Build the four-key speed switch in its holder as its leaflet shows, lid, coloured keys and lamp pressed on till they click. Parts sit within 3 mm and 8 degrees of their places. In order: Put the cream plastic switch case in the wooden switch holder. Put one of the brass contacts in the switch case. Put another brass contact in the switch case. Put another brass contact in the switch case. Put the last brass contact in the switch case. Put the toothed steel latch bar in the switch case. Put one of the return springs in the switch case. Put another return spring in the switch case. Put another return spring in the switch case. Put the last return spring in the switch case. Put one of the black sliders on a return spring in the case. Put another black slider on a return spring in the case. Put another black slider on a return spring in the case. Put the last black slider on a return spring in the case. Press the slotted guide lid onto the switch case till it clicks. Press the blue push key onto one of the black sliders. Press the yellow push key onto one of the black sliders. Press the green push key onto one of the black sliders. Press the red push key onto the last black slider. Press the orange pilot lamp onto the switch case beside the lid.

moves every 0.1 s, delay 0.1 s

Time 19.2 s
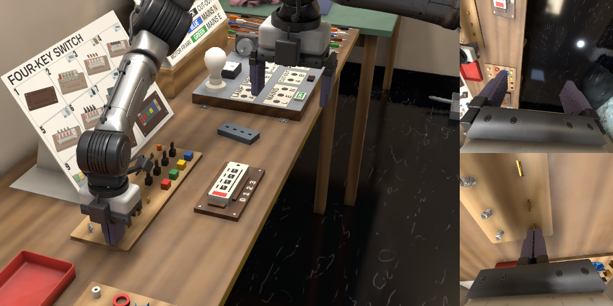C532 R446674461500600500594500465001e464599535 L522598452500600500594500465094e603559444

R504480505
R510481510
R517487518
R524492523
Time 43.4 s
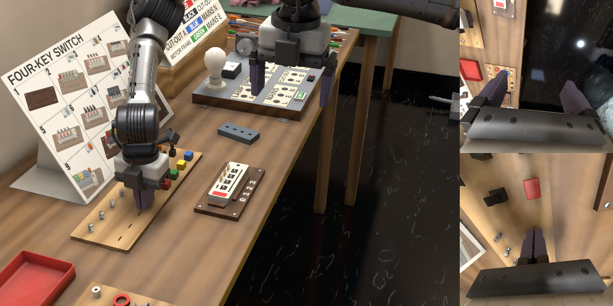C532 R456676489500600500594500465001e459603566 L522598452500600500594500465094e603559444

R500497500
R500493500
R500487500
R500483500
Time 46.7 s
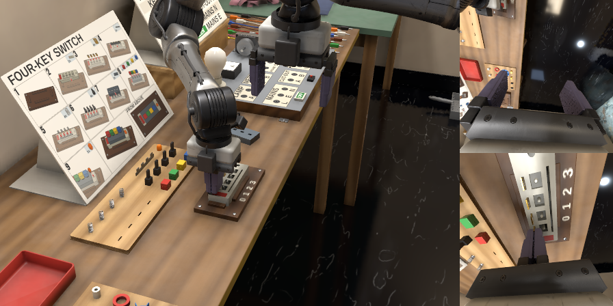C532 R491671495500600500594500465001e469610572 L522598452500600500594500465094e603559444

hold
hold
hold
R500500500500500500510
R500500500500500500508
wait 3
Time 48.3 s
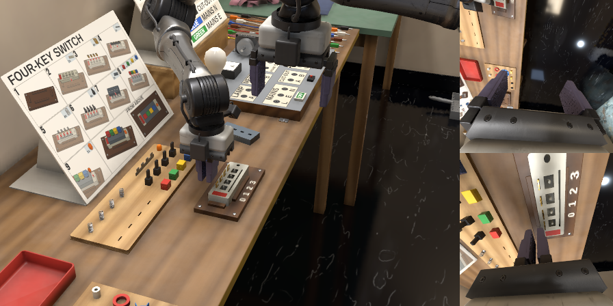C532 R484666500500600500594500465007e462606578 L522598452500600500594500465094e603559444

R465499528
R465500527
R465500527
R466500527
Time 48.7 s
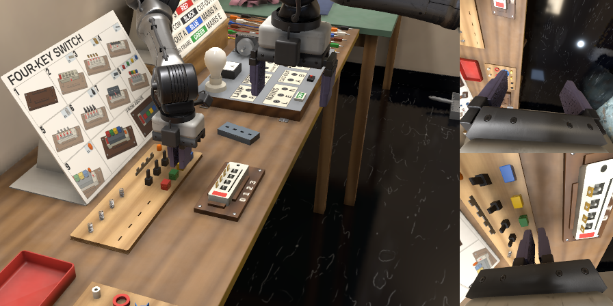C532 R469665512500600500594500465010e453597589 L522598452500600500594500465094e603559444

R467500527
R469502525
R473503521
R479505516
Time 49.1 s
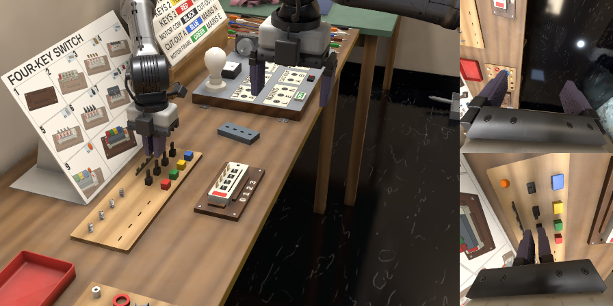C532 R456666523500600500594500465010e447588598 L522598452500600500594500465094e603559444

R486508511
R491508507
R496506503
R499503501
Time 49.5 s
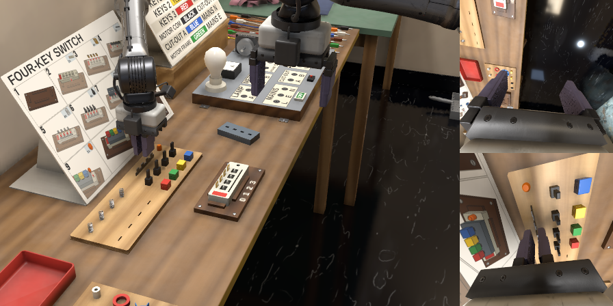C532 R452669526500600500594500465010e446586599 L522598452500600500594500465094e603559444

R501502500
hold
hold
hold
R500502500
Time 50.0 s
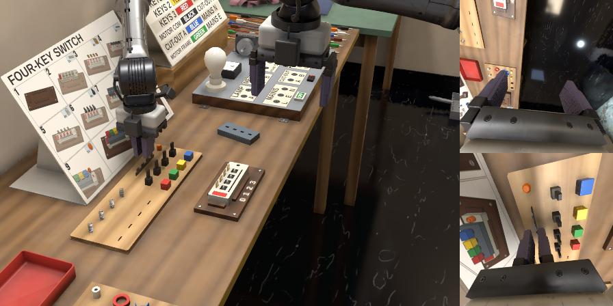C532 R452669526500600500594500465010e447587599 L522598452500600500594500465094e603559444

R500505500
R500509500
R500511500
R500511500
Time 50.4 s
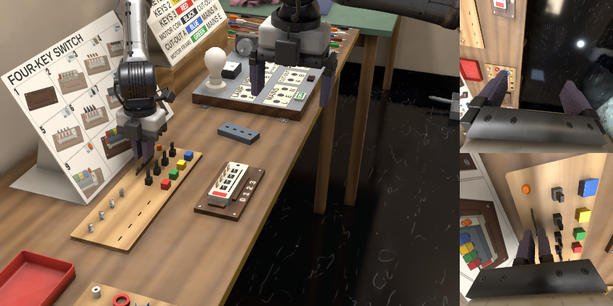C532 R452672526500600500594500465010e447588599 L522598452500600500594500465094e603559444

R500510500
R500507500
R499504500
hold
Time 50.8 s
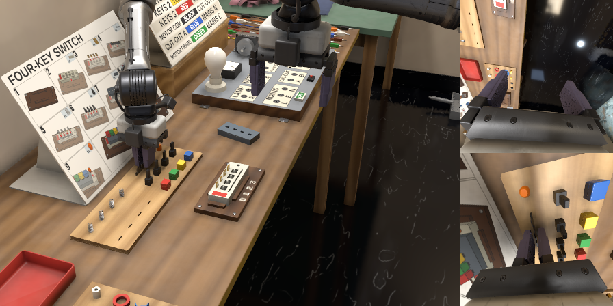C532 R452676526500600500594500465010e449590598 L522598452500600500594500465094e603559444

hold
R500500499500500500490
hold
R500500500
hold
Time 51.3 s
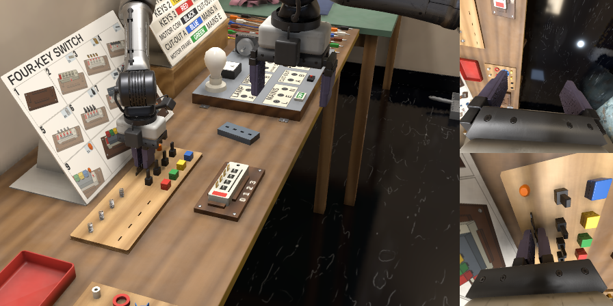C532 R452676526500600500594500465010e449590598 L522598452500600500594500465094e603559444

hold
hold
hold
hold
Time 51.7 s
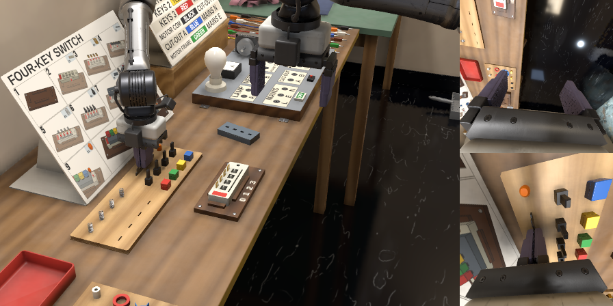C532 R452676526500600500594500465001e449590598 L522598452500600500594500465094e603559444

R500497500
R500493500
R500487500
R500482500
R501479499
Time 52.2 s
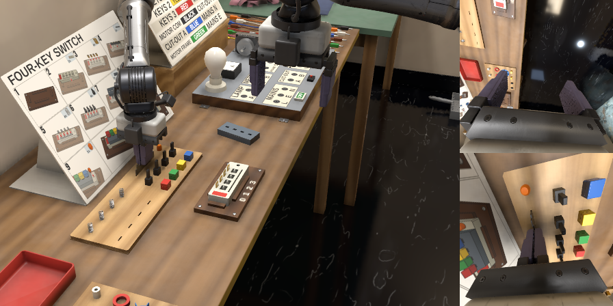C532 R452672526500600500594500465001e447588599 L522598452500600500594500465094e603559444

R504478498
R511481496
R518486492
R528492487
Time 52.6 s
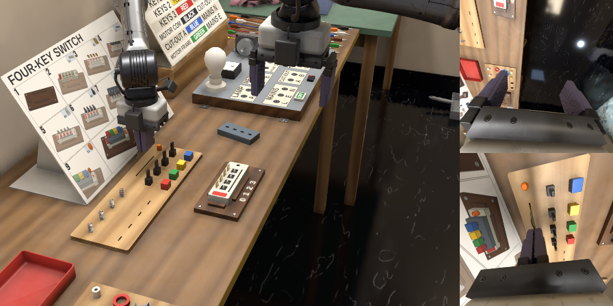C532 R455663525500600500594500465001e446586599 L522598452500600500594500465094e603559444

R535496484
R540499482
R541500482
R541500482
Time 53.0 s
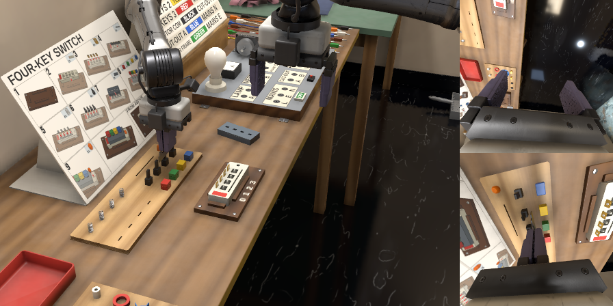C532 R468662519500600500594500465001e450592595 L522598452500600500594500465094e603559444

R541500482
R541500481
R540501482
R537502483
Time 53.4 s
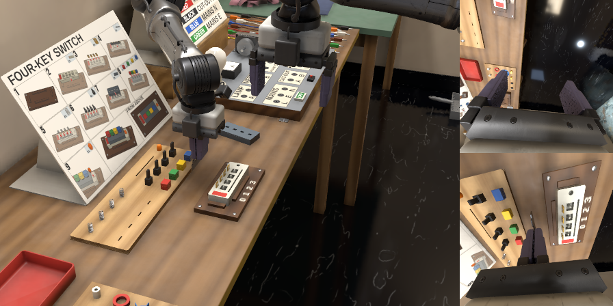C532 R487662510500600500594500465001e462605585 L522598452500600500594500465094e603559444

R532504485
R524507489
R517509493
R509510496
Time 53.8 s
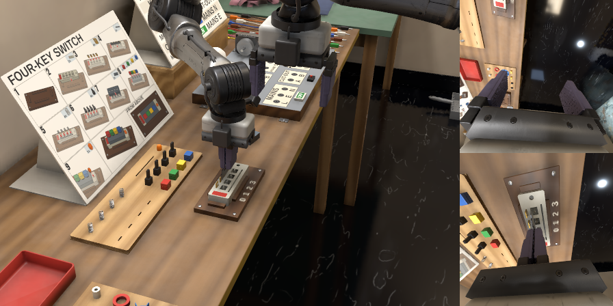C532 R500664504500600500594500465001e470610579 L522598452500600500594500465094e603559444

R505509498
R502506500
R501504500
hold
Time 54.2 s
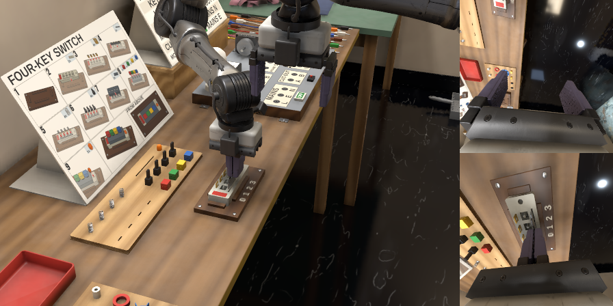C532 R502667504500600500594500465001e471611579 L522598452500600500594500465094e603559444

hold
hold
hold
R500502500
R500503500
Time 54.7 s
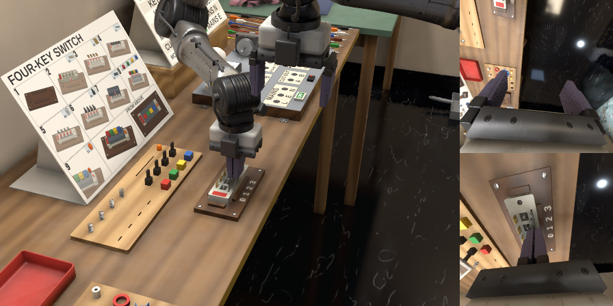C532 R502668503500600500594500465001e471611579 L522598452500600500594500465094e603559444

R500504500
R500505500
R500505500
R500504500
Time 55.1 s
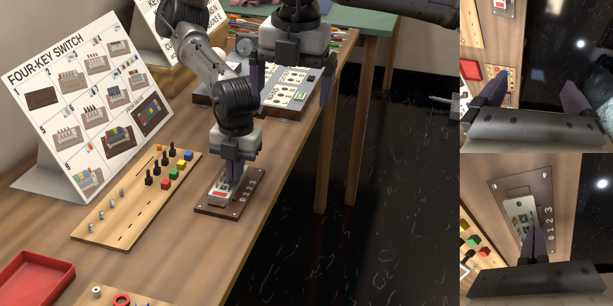C532 R502670503500600500594500465001e472611579 L522598452500600500594500465094e603559444

R499504500
R499504500
hold
R500500500
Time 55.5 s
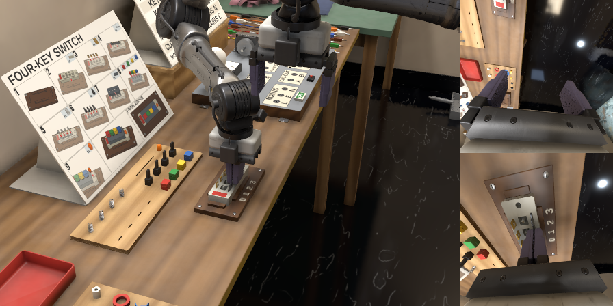C532 R502671503500600500594500465001e472611579 L522598452500600500594500465094e603559444

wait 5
R500500500500500500510
R501500501500500500507
hold
hold
hold
hold
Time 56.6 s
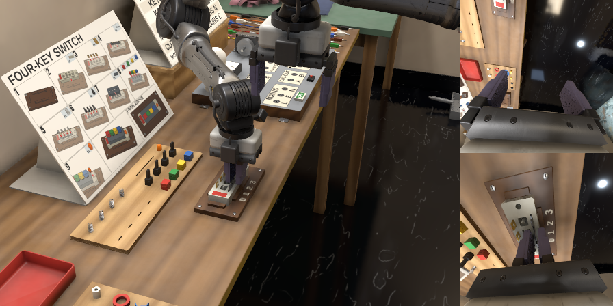C532 R502671504500600500594500465008e472611579 L522598452500600500594500465094e603559444

hold
R500498500
R499494499
R494490497
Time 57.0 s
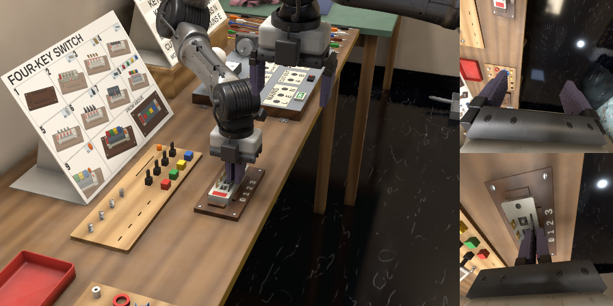C532 R502671504500600500594500465006e472611579 L522598452500600500594500465094e603559444

R486487493500500500512
R476489487
R466494481
R459498478
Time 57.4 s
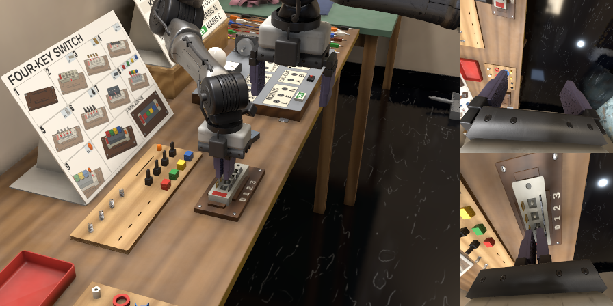C532 R492666499500600500594500465013e467609576 L522598452500600500594500465094e603559444

R458500478
R458500478
R458500478
R458500477
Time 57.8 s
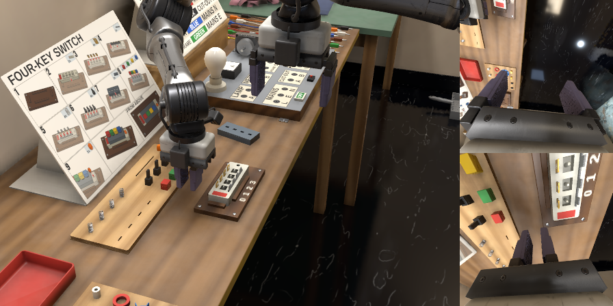C532 R474666489500600500594500465018e461605568 L522598452500600500594500465094e603559444

R458500477
R459500478
R459499478
R459499478
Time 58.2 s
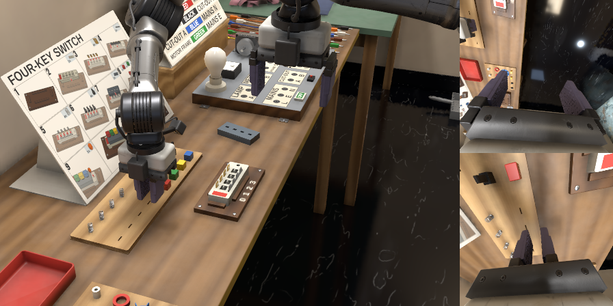C532 R458666481500600500594500465018e458603562 L522598452500600500594500465094e603559444

R459500478
R461501479
R463501481
R469502483
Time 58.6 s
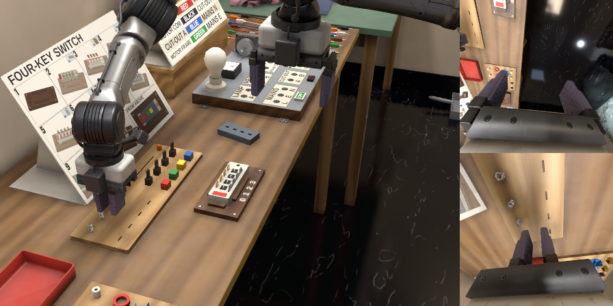C532 R439666471501600500594500465018e456597547 L522598452500600500594500465094e603559444

R476503487
R484504492
R492504496
R497503498
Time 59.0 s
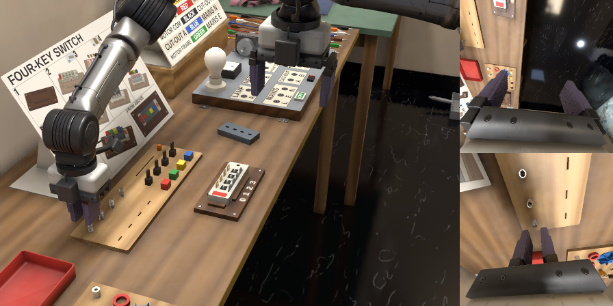C532 R432668466501600500594500465018e457595539 L522598452500600500594500465094e603559444

hold
hold
hold
R500502501
R500505500
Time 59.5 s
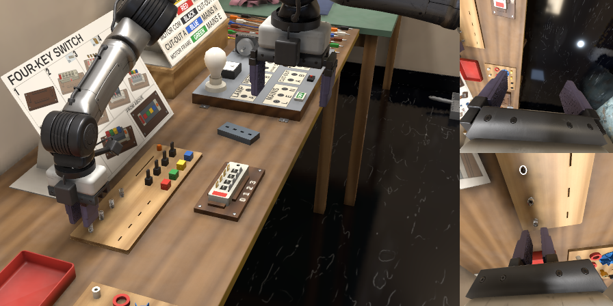C532 R431668466500600500594500465018e457595539 L522598452500600500594500465094e603559444

R501508500
R501510500
R501510500
R500509500
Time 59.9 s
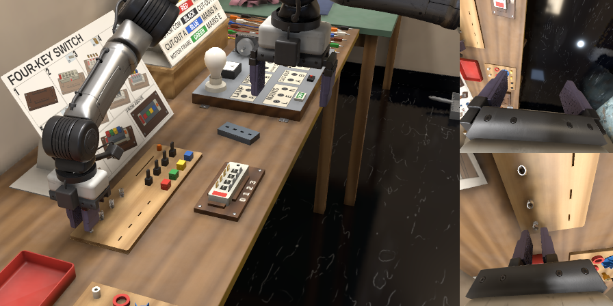C532 R432671466500600500594500465018e458595538 L522598452500600500594500465094e603559444

R500506499
R500503500
R500501500
R500501500500500500482
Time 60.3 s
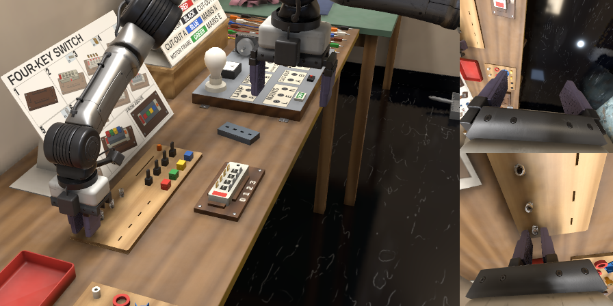C532 R432674466500600500594500465018e459595536 L522598452500600500594500465094e603559444

hold
hold
hold
hold
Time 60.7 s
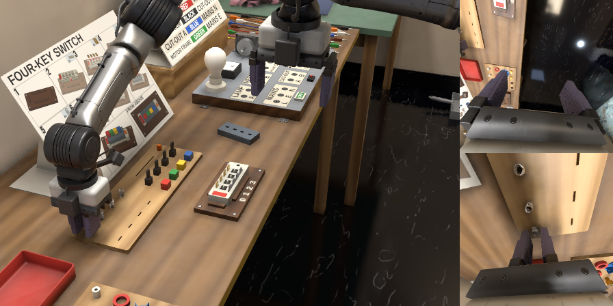C532 R432674466500600500594500465012e460595536 L522598452500600500594500465094e603559444

hold
hold
hold
R500497500
R500493500
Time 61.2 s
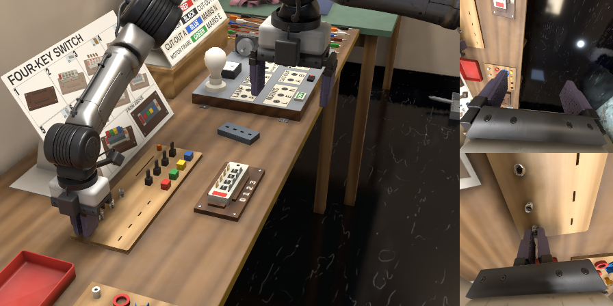C532 R432674466500600500594500465008e459595536 L522598452500600500594500465094e603559444

R499486501
R500481501
R505480504
R513482508
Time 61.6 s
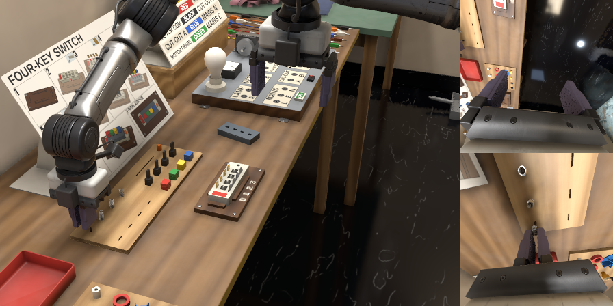C532 R432669466500600500594500465008e457595539 L522598452500600500594500465094e603559444

R522487514
R529492519
R536497523
R540500525e500508532
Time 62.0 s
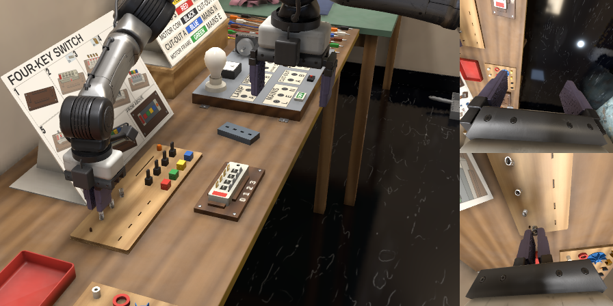C532 R440663472500600500594500465008e455597550 L522598452500600500594500465094e603559444

R542501526
R542501527
R542501527
R542501526
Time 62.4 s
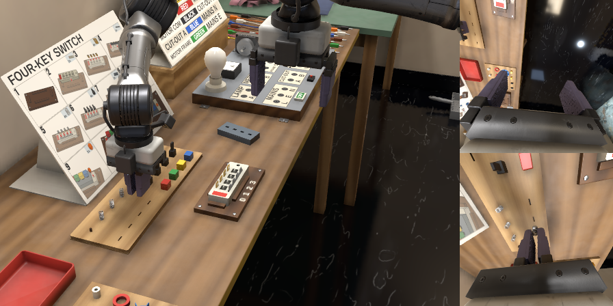C532 R460663484500600500594500465008e457602566 L522598452500600500594500465094e603559444

R541500526
R542500526
R542501526
R541501526
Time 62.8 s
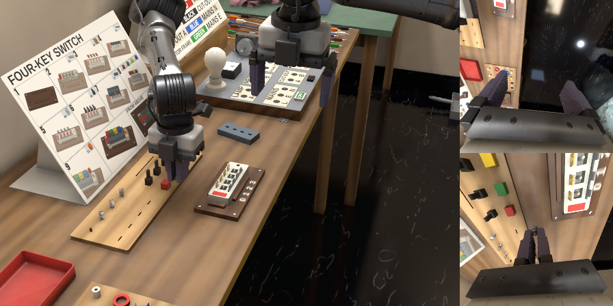C532 R478662495500600500594500465008e461605575 L522598452500600500594500465094e603559444

R539501525
R536502523
R531504519
R524506515
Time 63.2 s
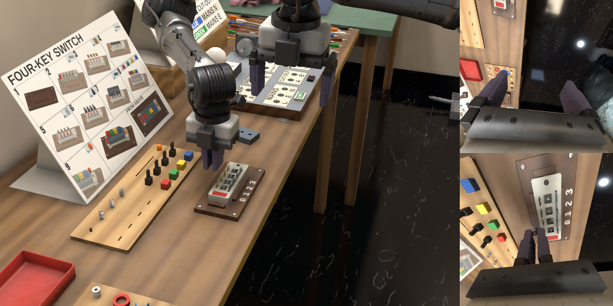C532 R494663506500600500594500465008e466608582 L522598452500600500594500465094e603559444

R516508510
R510508506
R504506502
R501504501
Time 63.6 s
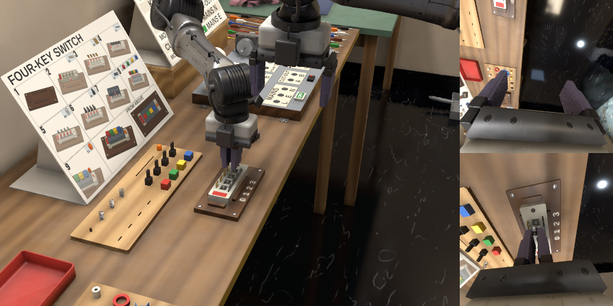C532 R500666509500600500594500465008e469609584 L522598452500600500594500465094e603559444

hold
hold
hold
R500501500
R500502500
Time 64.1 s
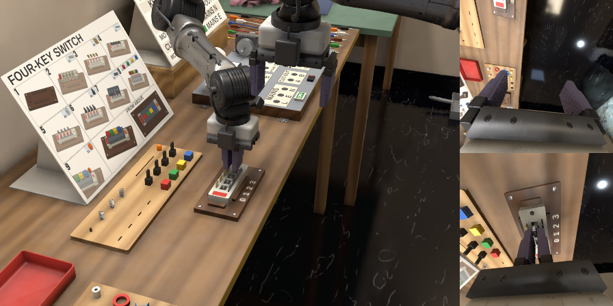C532 R501667510500600500594500465008e469609584 L522598452500600500594500465094e603559444

R500503501
R500503501
R500504500
R500504500
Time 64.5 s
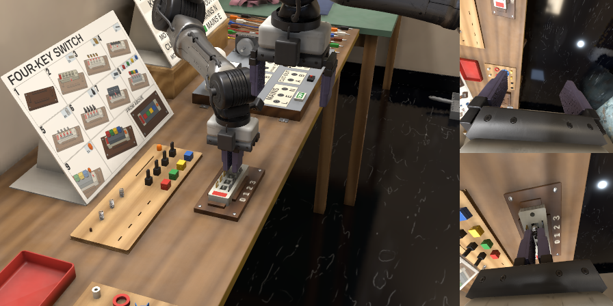C532 R500668510500600500594500465008e469609585 L522598452500600500594500465094e603559444

R500503500
hold
hold
R500500500500500500510
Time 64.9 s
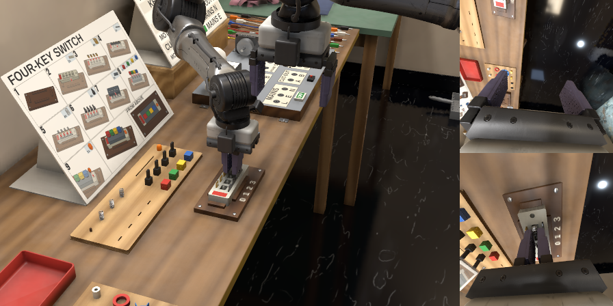C532 R500669510500600500594500465008e470610585 L522598452500600500594500465094e603559444

R500500500500500500507
hold
hold
hold
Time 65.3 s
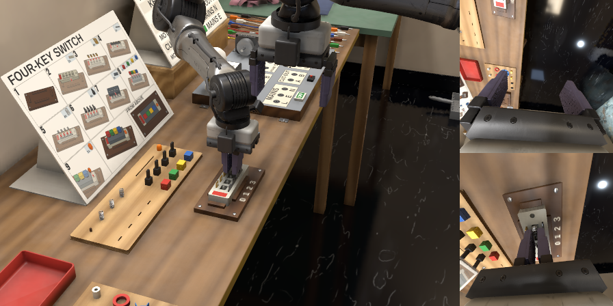C532 R500669510500600500594500465016e470610585 L522598452500600500594500465094e603559444

hold
hold
R500497500
R498493499
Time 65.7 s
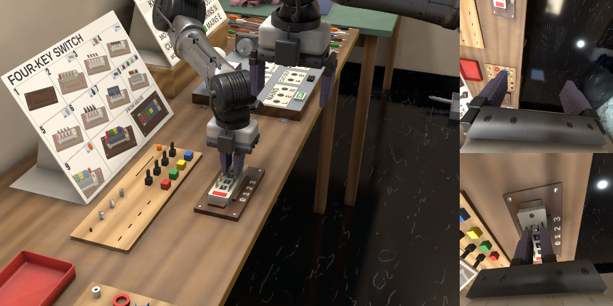C532 R500669510500600500594500465015e470610585 L522598452500600500594500465094e603559444

R489489494
R478489488500500500503
R466493482
R460498478
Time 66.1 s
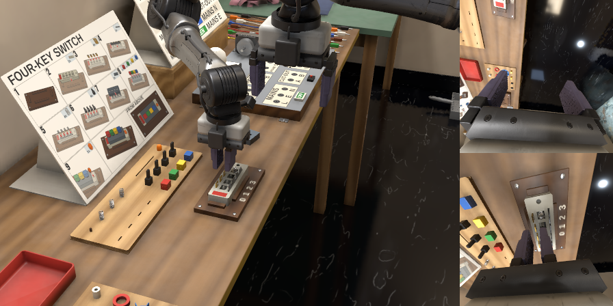C532 R492665505500600500594500465015e465607582 L522598452500600500594500465094e603559444

R457500477
R456500477
R456500477
R456501477
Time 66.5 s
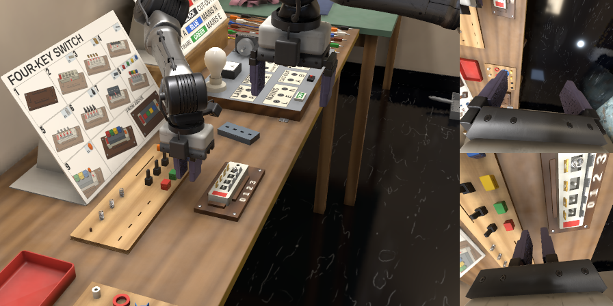C532 R473665496500600500594500465018e459604575 L522598452500600500594500465094e603559444

R457501478
R457501478
R458500478
R458500477
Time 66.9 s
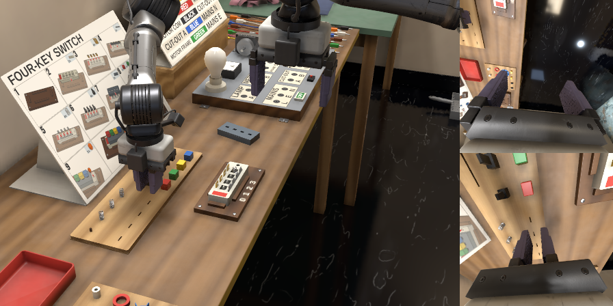C532 R457666487500600501594500465018e456602568 L522598452500600500594500465094e603559444

R460501478
R463502481
R470504485
R477505488
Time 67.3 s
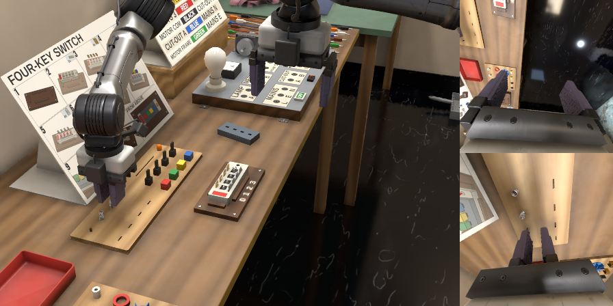C532 R440666479501600500594500465018e454598557 L522598452500600500594500465094e603559444

R487504492
R494503496
R498502499
hold
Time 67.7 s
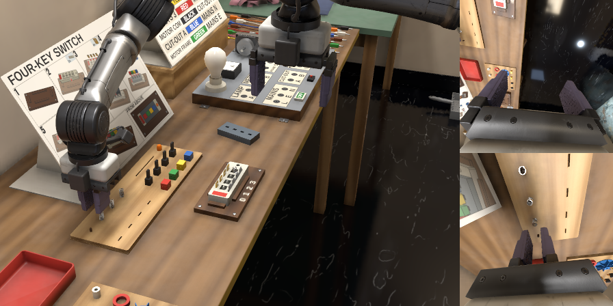C532 R435668476500600500594500465018e454597551 L522598452500600500594500465094e603559444

hold
R500503500
R500505501
R500508500
R500511500
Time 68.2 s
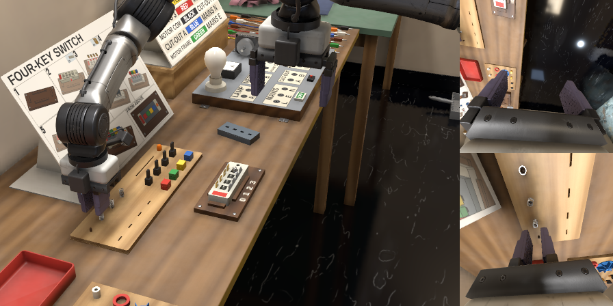C532 R435669476500600500594500465018e455597550 L522598452500600500594500465094e603559444

R500511500
R500509500
R499506500
R500503500
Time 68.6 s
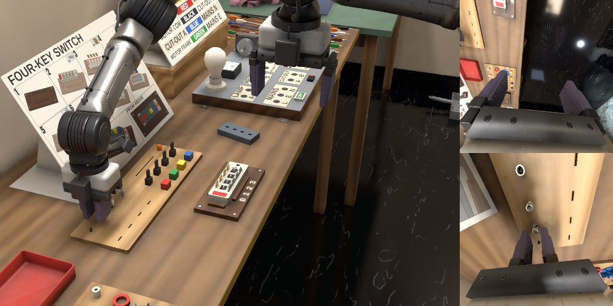C532 R435674476500600500594500465018e456598549 L522598452500600500594500465094e603559444

R500501500
R500500500500500500482
R500500500
hold
